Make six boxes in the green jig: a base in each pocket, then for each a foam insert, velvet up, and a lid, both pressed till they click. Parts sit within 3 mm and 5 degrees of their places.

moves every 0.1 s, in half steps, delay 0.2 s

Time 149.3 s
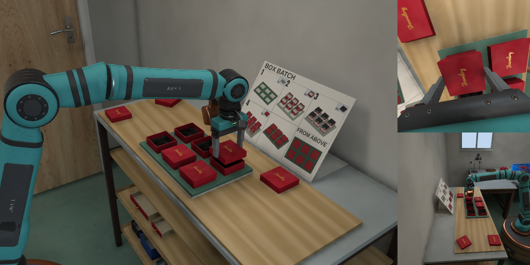C531 R526681516500600500417500444087

R498524499
R498522499
R498526499
R498530499
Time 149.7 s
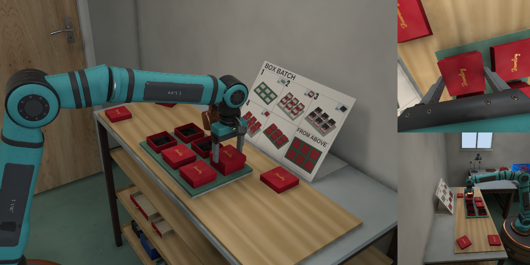C531 R526685516500600500417500444087

R498524499
hold
R498502499
hold
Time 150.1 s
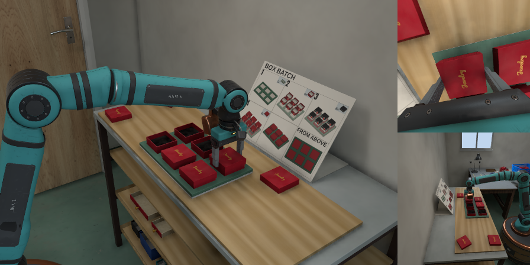C531 R527690516500600500417500444087

hold
R498498499501500498513
hold
R498496499
hold
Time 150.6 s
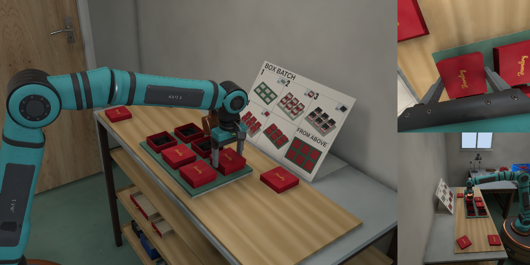C531 R527690516500600500417500444099

hold
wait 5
R498480499
R498466499
R498464499
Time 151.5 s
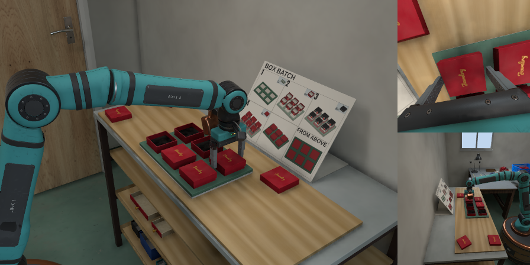C531 R527690516500600500417500444100

R498476499499500502500
hold
hold
hold
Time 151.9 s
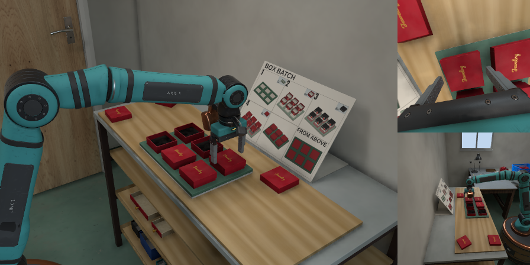C531 R526685516500600500417500444100

hold
R498498499500500500460
R498498499500500500460
R498498499501500498460
R498498499501500498479
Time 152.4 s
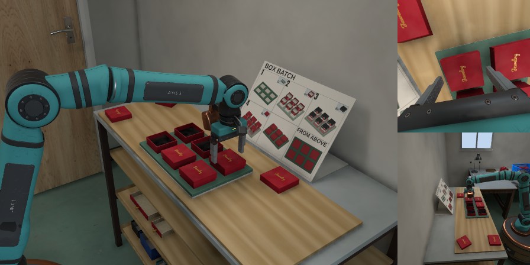C531 R527685516499600500417499444090

hold
hold
R498500499
R497506501
R497512501
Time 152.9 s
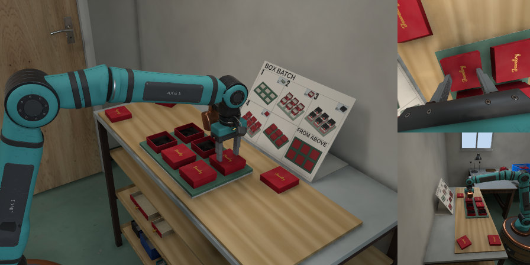C531 R527685516500600500417500444058

R497518501
R498516499
hold
R498504499
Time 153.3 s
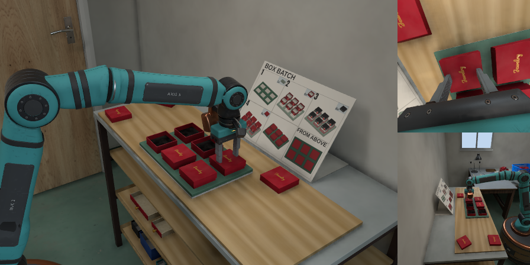C531 R526687516500600500417500444058

R498488499
R498480499
hold
hold
hold
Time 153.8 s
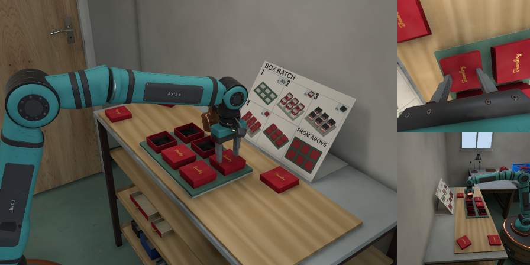C531 R526686516500600500417500444058

hold
R521482490500500500540
R545468480
R580462468
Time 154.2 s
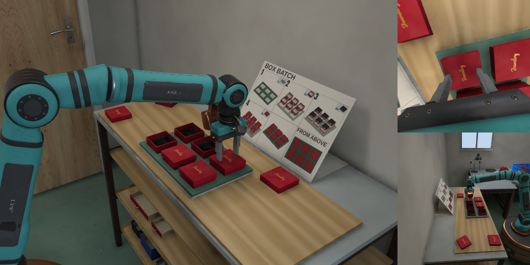C531 R526685516500600500417500444058

R604470457
R619480453
R627490449
R627498449
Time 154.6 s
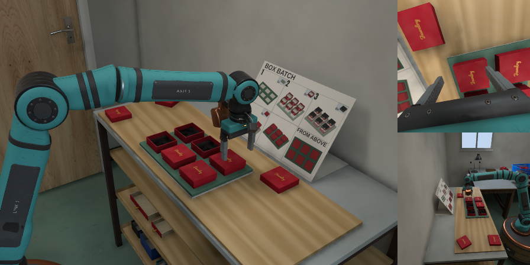C531 R536680512500600500417500444098

R624506449498500499500
R604514457
R580522468
R547524481
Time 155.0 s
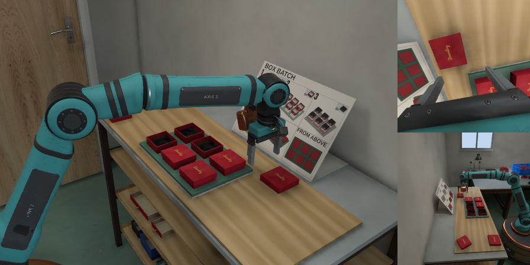C531 R557679504499600500417500444098

R521520490
R505514496
hold
hold
